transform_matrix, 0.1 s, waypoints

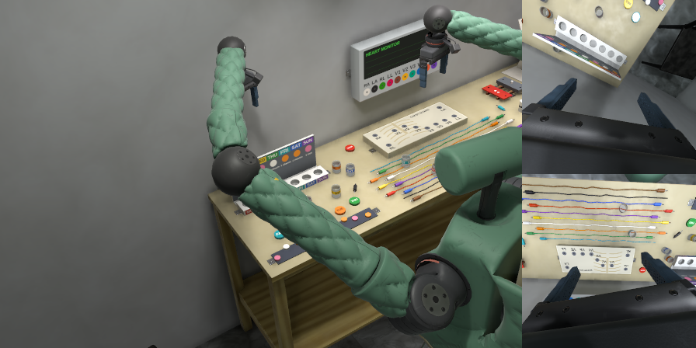R 534 -513 330, 0 0 -100, 0 100 0, 110. L 860 80 377, 0 0 -100, 0 100 0, 110. Base. Camera -366 1002 1279, 63 -49 -61, -68 -72 -12
right matrix: -1.000 0.000 -0.001 0.534 0.000 1.000 0.002 -0.513 0.001 0.002 -1.000 0.330; gripper: 0.110
left matrix: -1.000 0.000 -0.002 0.860 0.000 1.000 0.002 0.080 0.002 0.002 -1.000 0.377; gripper: 0.110
base: 0.000 0.000 0.000

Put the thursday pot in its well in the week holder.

right matrix: -1.000 0.000 -0.001 0.534 0.000 1.000 0.000 -0.512 0.001 0.000 -1.000 0.330
left matrix: -1.000 0.000 -0.001 0.861 0.000 1.000 0.001 0.071 0.001 0.001 -1.000 0.373; gripper: 0.070
